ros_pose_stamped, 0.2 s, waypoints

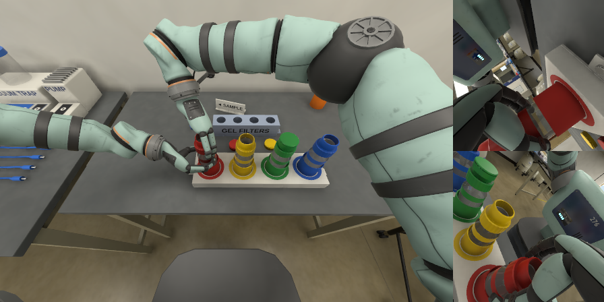R 412 55 144, -1 1 -100, -90 -43 0, 59, tips 13 3 105, 18 75 105, 4 75 105. L 408 54 93, 47 -83 -29, 87 49 0, 41, tips 13 -9 105, 17 -63 105, 3 -63 105. Base. Head 0 43. Camera 174 2 440, 59 0 -81, 0 -100 0
right_pose: {position: {x: 0.4118, y: 0.0546, z: 0.1438}, orientation: {x: -0.845, y: 0.534, z: 0.005, w: 0.001}}
right_gripper: {position: 0.0589}
right_thumb: {thumb_x: 0.0130, thumb_y: 0.0035, thumb_z: 0.1046}
right_index: {index_x: 0.0180, index_y: 0.0750, index_z: 0.1054}
right_middle: {middle_x: 0.0036, middle_y: 0.0750, middle_z: 0.1055}
left_pose: {position: {x: 0.4082, y: 0.0542, z: 0.0931}, orientation: {x: 0.404, y: 0.695, z: -0.300, w: 0.514}}
left_gripper: {position: 0.0410}
left_thumb: {thumb_x: 0.0125, thumb_y: -0.0091, thumb_z: 0.1046}
left_index: {index_x: 0.0171, index_y: -0.0627, index_z: 0.1054}
left_middle: {middle_x: 0.0027, middle_y: -0.0627, middle_z: 0.1051}
base: {forward: 0.0000, left: 0.0000, turn_left: 0.000}
head: {pan: 0.000, tilt: 0.751}

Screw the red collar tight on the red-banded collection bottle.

right_pose: {position: {x: 0.4122, y: 0.0551, z: 0.1445}, orientation: {x: -0.948, y: 0.318, z: 0.001, w: 0.002}}
right_gripper: {position: 0.0584}
right_thumb: {thumb_x: 0.0130, thumb_y: 0.0044, thumb_z: 0.1046}
right_index: {index_x: 0.0181, index_y: 0.0749, index_z: 0.1054}
right_middle: {middle_x: 0.0036, middle_y: 0.0751, middle_z: 0.1055}
left_pose: {position: {x: 0.4084, y: 0.0542, z: 0.0928}, orientation: {x: 0.404, y: 0.695, z: -0.300, w: 0.514}}
left_gripper: {position: 0.0262}
left_thumb: {thumb_x: 0.0148, thumb_y: -0.0425, thumb_z: 0.0964}
left_index: {index_x: 0.0169, index_y: -0.0422, index_z: 0.1000}
left_middle: {middle_x: 0.0034, middle_y: -0.0487, middle_z: 0.1006}
base: {forward: 0.0000, left: 0.0001, turn_left: 0.000}
